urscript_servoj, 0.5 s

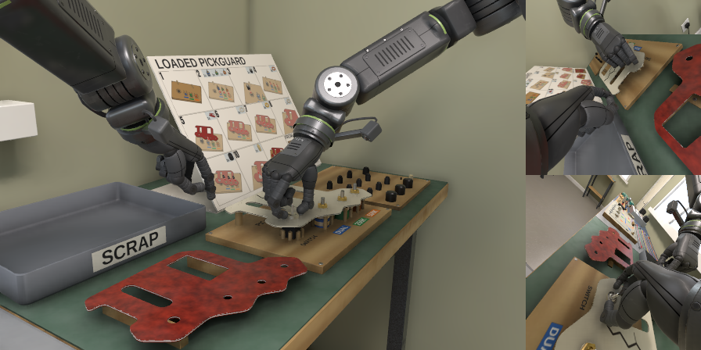R joints 73 20 -112 85 110 -29 -53, 430 42 31, -1 5 -100, -14 99 5, 13, tips 15 22 91, 14 57 92, 5 36 62, -8 34 55, -18 33 50. L joints 71 55 -103 96 98 -30 -48, 496 190 66, 13 4 -99, -27 96 0, 0, tips 28 -66 80, 24 -92 102, 5 -33 54, -8 -32 50, -19 -32 46. Torso joints 850. Base. Camera -68 461 273, 78 -57 -26, -59 -81 1
servoj([1.2720, 0.3547, -1.9631, 1.4847, 1.9182, -0.5040, -0.9208]) # right
rq_move(215) # right
set_thumb([0.015, 0.022, 0.091]) # right
set_index([0.014, 0.057, 0.092]) # right
set_middle([0.005, 0.036, 0.062]) # right
set_ring([-0.008, 0.034, 0.055]) # right
set_little([-0.018, 0.033, 0.050]) # right
servoj([1.2441, 0.9639, -1.7894, 1.6824, 1.7062, -0.5157, -0.8340]) # left
rq_move(255) # left
set_thumb([0.028, -0.066, 0.080]) # left
set_index([0.024, -0.092, 0.102]) # left
set_middle([0.005, -0.033, 0.054]) # left
set_ring([-0.008, -0.032, 0.050]) # left
set_little([-0.019, -0.032, 0.046]) # left
set_torso([0.850])
set_base([0.000, 0.000, 0.0000])

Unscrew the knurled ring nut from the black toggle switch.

servoj([1.3791, 0.3434, -2.1339, 1.5736, 1.7296, -0.2740, -0.4966]) # right
rq_move(250) # right
set_thumb([0.015, 0.030, 0.088]) # right
set_index([0.015, 0.049, 0.089]) # right
set_middle([0.005, 0.036, 0.059]) # right
set_ring([-0.008, 0.034, 0.052]) # right
set_little([-0.017, 0.033, 0.048]) # right
servoj([1.2464, 0.9644, -1.7899, 1.6847, 1.7040, -0.5170, -0.8307]) # left
rq_move(254) # left
set_thumb([0.027, -0.066, 0.080]) # left
set_ring([-0.008, -0.032, 0.049]) # left
set_little([-0.018, -0.032, 0.046]) # left
set_base([0.000, 0.000, -0.0001])
